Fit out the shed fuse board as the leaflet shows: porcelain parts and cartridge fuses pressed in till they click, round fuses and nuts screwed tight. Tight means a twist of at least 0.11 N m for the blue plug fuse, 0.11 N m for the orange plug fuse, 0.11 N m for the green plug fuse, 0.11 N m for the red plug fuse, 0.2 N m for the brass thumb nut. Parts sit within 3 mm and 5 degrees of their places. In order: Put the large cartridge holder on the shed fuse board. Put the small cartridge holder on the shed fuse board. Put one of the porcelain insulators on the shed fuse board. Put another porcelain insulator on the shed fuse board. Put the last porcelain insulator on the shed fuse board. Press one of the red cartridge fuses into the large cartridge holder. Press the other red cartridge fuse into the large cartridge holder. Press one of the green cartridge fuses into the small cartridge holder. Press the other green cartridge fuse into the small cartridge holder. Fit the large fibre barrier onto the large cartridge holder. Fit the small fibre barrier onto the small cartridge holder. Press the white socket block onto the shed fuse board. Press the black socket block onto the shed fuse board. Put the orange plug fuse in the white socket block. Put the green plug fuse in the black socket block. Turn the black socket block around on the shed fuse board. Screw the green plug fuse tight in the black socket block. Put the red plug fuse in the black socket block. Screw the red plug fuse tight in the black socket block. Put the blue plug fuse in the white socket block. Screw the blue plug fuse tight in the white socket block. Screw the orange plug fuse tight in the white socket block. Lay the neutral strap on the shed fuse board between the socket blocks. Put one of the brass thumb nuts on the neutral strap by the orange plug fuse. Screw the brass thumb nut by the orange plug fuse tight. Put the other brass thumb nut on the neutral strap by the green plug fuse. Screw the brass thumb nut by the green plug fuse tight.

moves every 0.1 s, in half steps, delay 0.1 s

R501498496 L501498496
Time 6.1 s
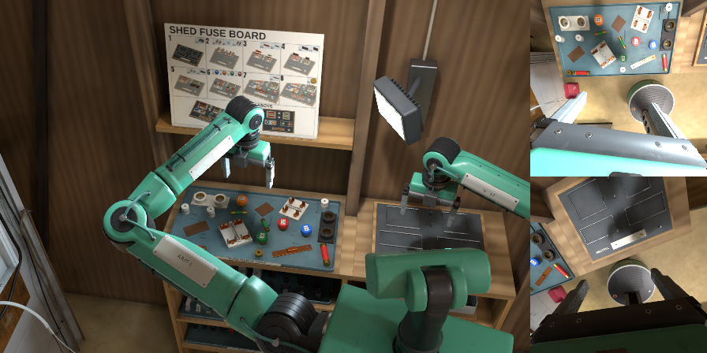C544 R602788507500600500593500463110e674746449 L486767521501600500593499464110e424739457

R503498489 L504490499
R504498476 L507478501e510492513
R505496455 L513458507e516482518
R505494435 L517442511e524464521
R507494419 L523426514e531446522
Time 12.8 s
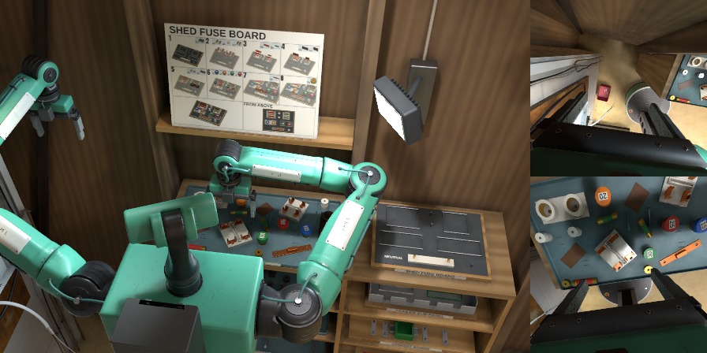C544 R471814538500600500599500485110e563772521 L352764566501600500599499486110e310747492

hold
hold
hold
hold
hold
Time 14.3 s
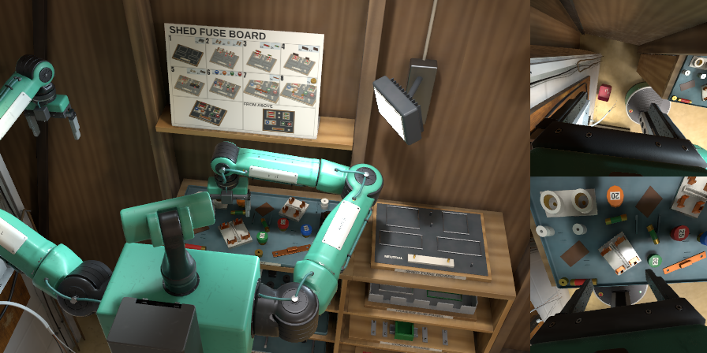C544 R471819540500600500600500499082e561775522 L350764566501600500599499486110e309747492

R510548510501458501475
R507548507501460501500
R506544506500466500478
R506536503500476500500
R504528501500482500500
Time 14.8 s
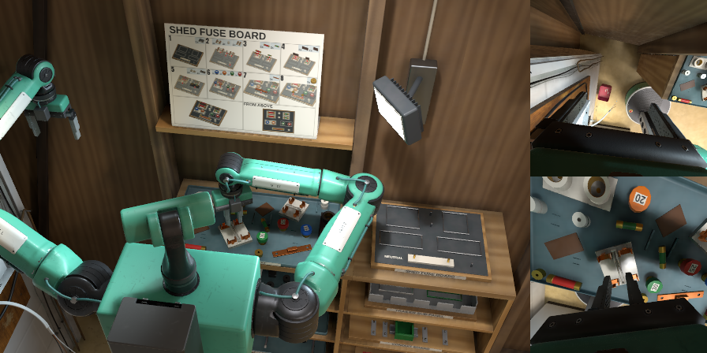C544 R472831543500600499595500532024e563783522 L350764566501600500599499486110e309747492

R503514500
R501504499
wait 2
R500510497501498501500
R499522499
R500530497
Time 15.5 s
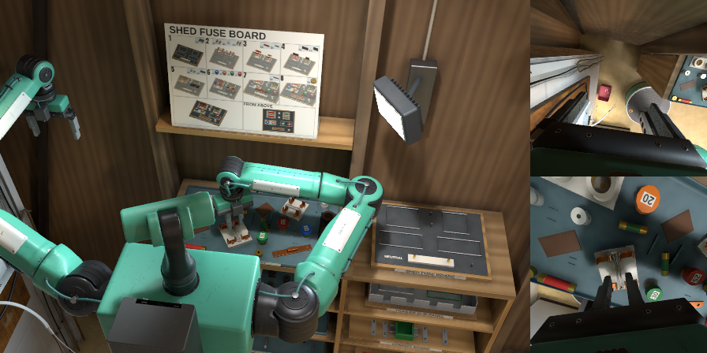C544 R472835543500600500592500538024e563786522 L350764566501600500599499486110e309747492

R501530499
R501526499
R501518499503498500500
R500508497
R500502497500500500500
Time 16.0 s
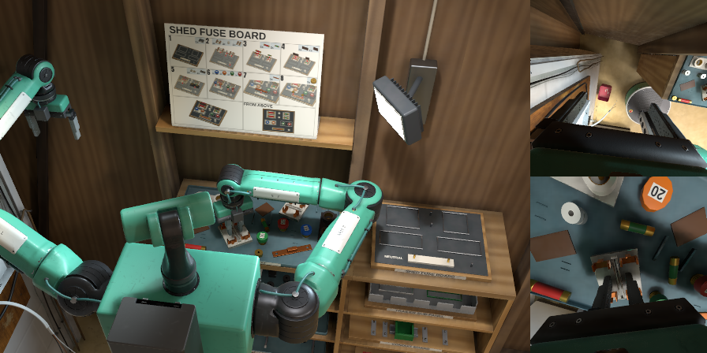C544 R472842543500600500592500539024e563790522 L350764566501600500599499486110e309747492

hold
hold
R503498497500500500476
hold
hold
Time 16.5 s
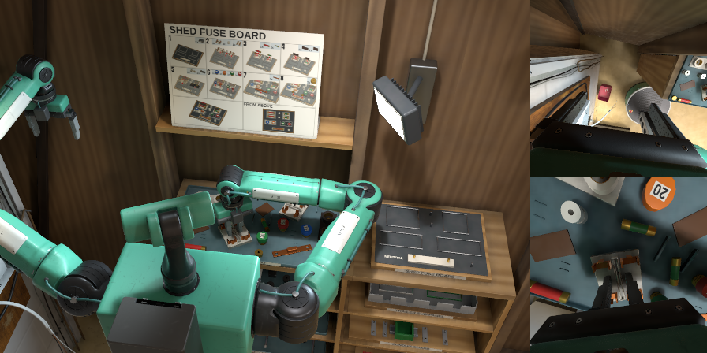C544 R472842543500600500592500539023e563790522 L350764566501600500599499486110e309747492

hold
R501498499
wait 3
R503480497500506500500
R507458499500514500500
R520434497500526500500
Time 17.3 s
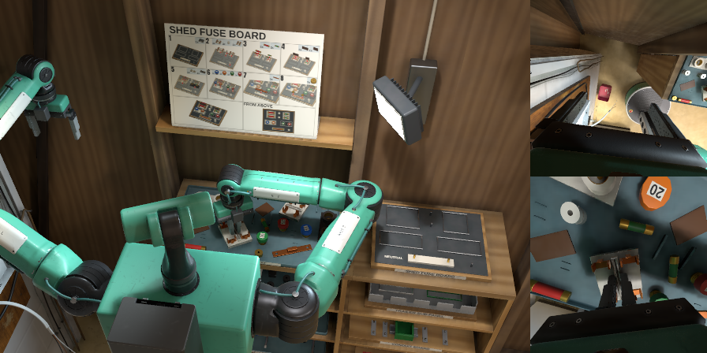C544 R472840543500600500593500536009e563790522 L350764566501600500599499486110e309747492

R540420497500536500500e531452480
R574424500500546500500
R603440501500550500500
R623464501500552500500
R629482501500552500500
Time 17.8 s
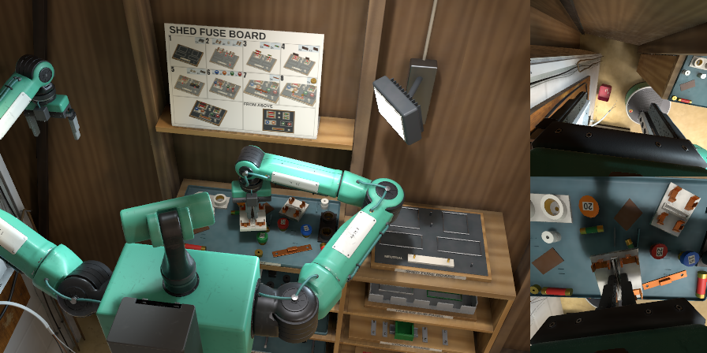C544 R490823543500600500600500500009e575780514 L350764566501600500599499486110e309747492

R626492501500552500500
R620496498501548499500e572502419
R615496498501546499500e562498420
R610496497501544499500
R605496497503540500500
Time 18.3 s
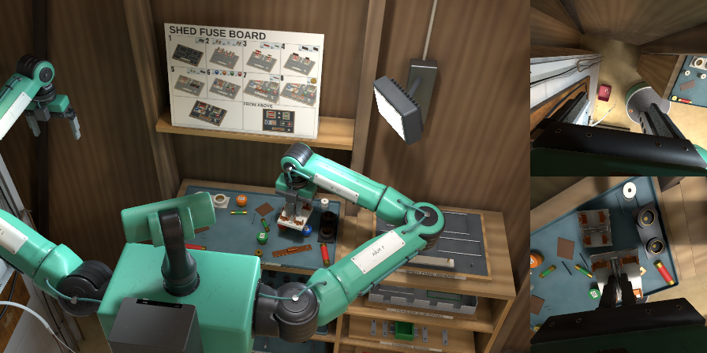C544 R521822544500600501590501457009e596781492 L350764566501600500599499486110e309747492

R602494497504540499500
R595494495504538499500
R589494495503536500500
R585496497503534500500e524500445
R581496498503532500500
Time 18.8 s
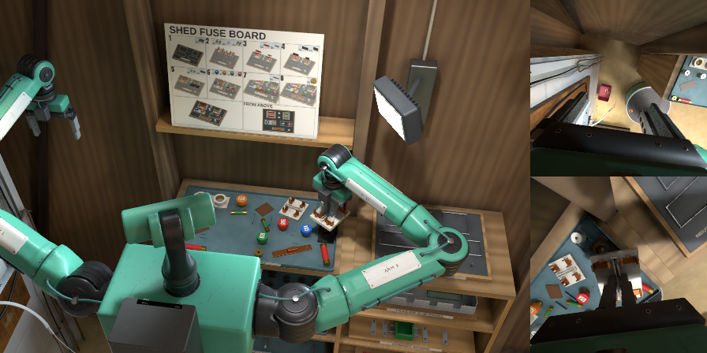C544 R546821543500600504570503428009e606783474 L350764566501600500599499486110e309747492

R579496500503532500500
R578496501503532500500
R578496504500532500500
R575496507500532500500
R575498509500532500500
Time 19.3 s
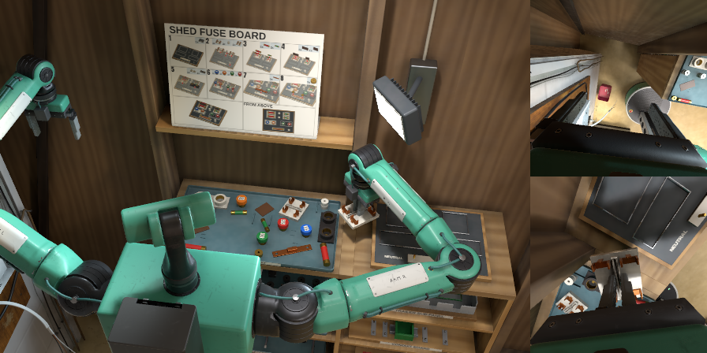C544 R567821544501600505546504411009e611784462 L350764566501600500599499486110e308747492

R579498514499532501500
R591500519496538501500
R601502526496542501500
R595512529497542500500e496494513
R581522526497538500500e496498516
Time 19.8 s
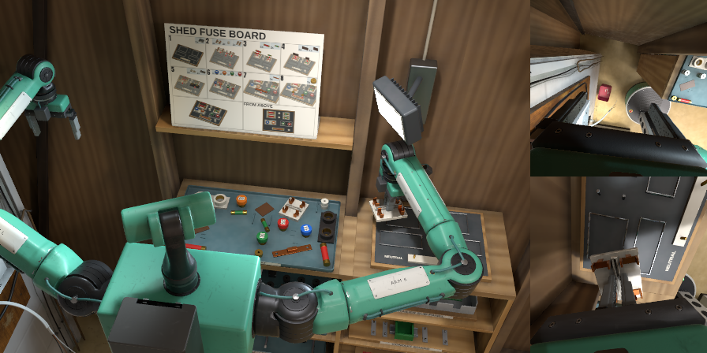C544 R591822550500600502514502401009e611785459 L350764566501600500599499486110e308747492

R562534525499534499500
R544544524500530500500
R524544518500524500500
R507536513500516500500
R499518507501508499500
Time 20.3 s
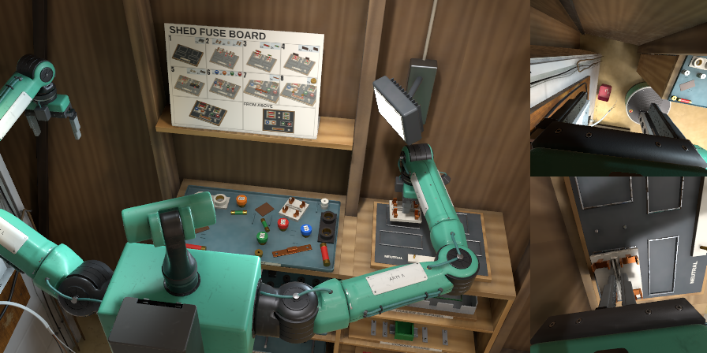C544 R603833556499600500486500401009e611786463 L350764566501600500599500486110e309747492

R497504500
hold
hold
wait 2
R497496500
R494496500
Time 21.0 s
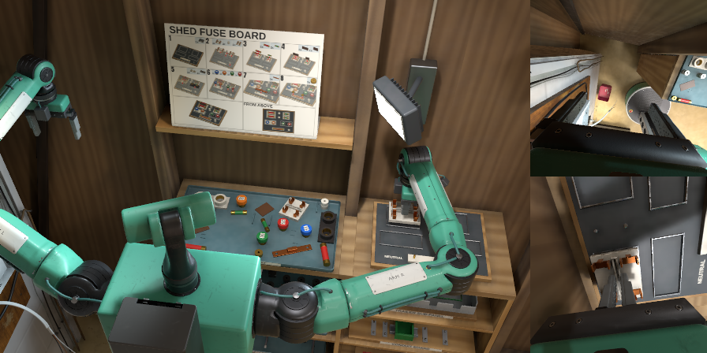C544 R603834557500600500484500401009e610787463 L350764566501600500599499486110e309747492

hold
R499496499
hold
hold
R499502496500502500500
R499508493
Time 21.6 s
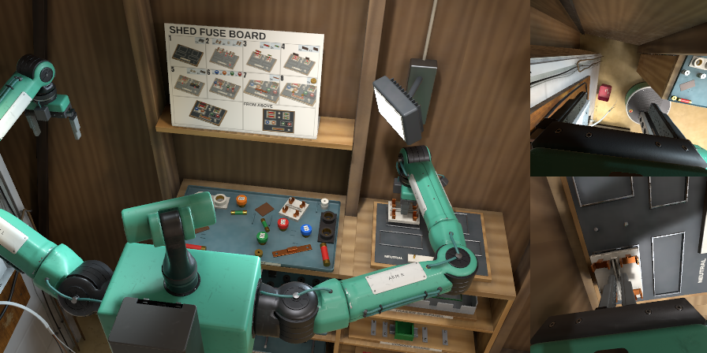C544 R603834557500600500484500401009e610787464 L350764566501600500599500486110e309747492

R500510494
R500510497
R499512499
R497518497
R500520497
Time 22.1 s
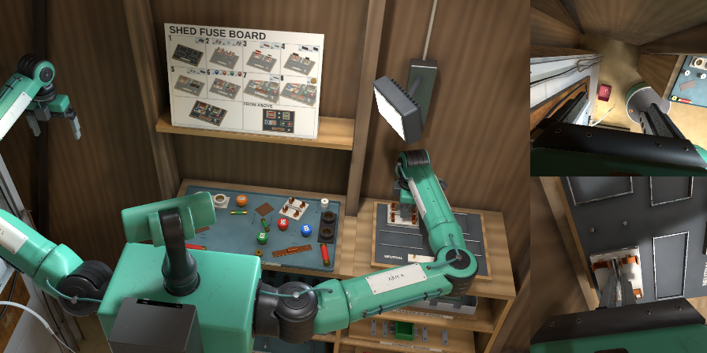C544 R603838556500600500483500401009e610788463 L350764566501600500599499486110e309747492

R500528497
R500530497
R500526497
R500514497499500501500
R501504496
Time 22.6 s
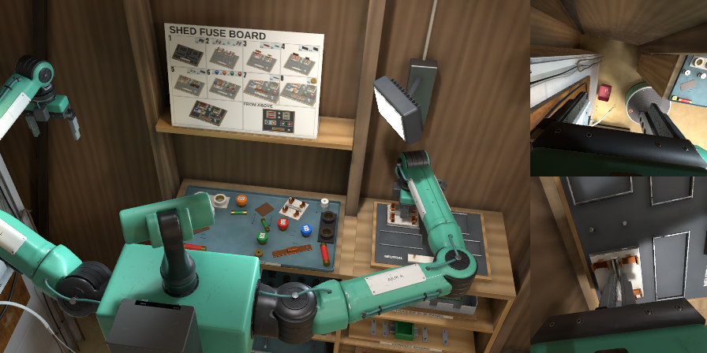C544 R602838556500600501483501401009e610788463 L350764566501600500599499486110e309747492

R501500496
hold
R500500497
hold
hold
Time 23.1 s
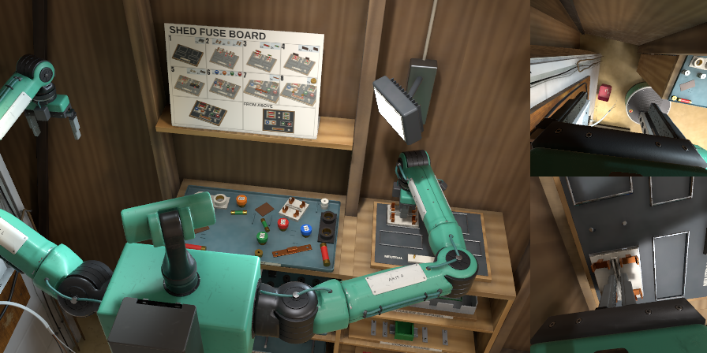C544 R602838556500600501483501401009e611788463 L350764566501600500599499486110e309747492

R500498497
R499498499500500500510
R499498499500500500509
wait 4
R499494499
R500480497
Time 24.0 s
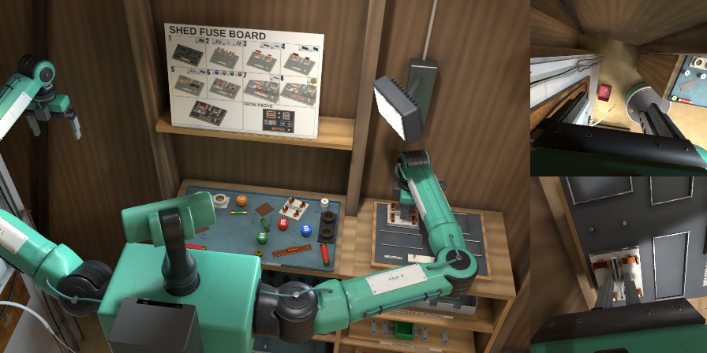C544 R602838556500600501483501401018e611788463 L350764566501600500599499486110e309747492

R497464494
R480458475504504501500
R459462456509506503503
R442472451510508504500
R430484462509508503505
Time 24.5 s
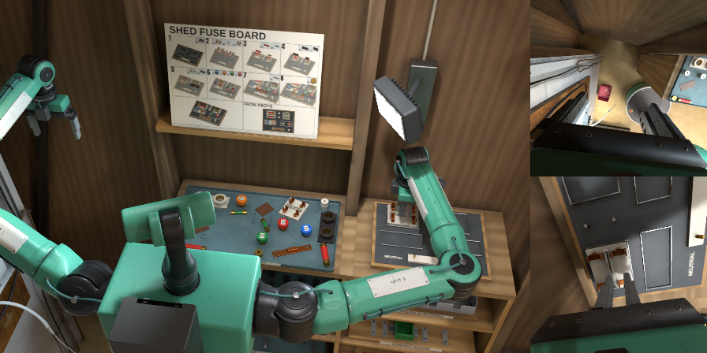C544 R598830552499600504481503402018e612787458 L350764566501600500599499486110e309747492

R423494475504508501500e501494487
R419500485503508500500
R409504489503510500500
R405506493503510500500
R411506499503508500500
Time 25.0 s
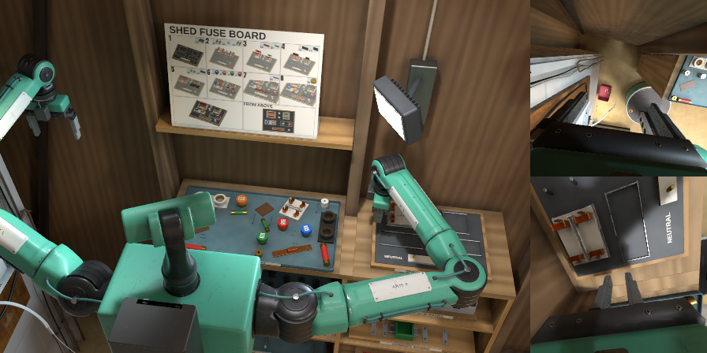C544 R578829546499600509473508404023e613786454 L350764566501600500599499486110e309747492

R421504503501508501500
R426504506501508501500
R427504509501508501500e485496550
R427504512501506501500e483492551
R428502516501506501500
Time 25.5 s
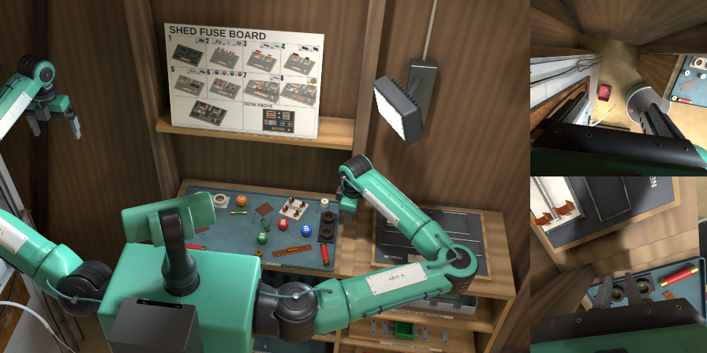C544 R557831547500599510466510406023e610786465 L350764566501600500599499486110e309747492

R428502519503508503500
R428500522506508503500
R429500523506508503500
R429498523509508503500
R429500526509506503500
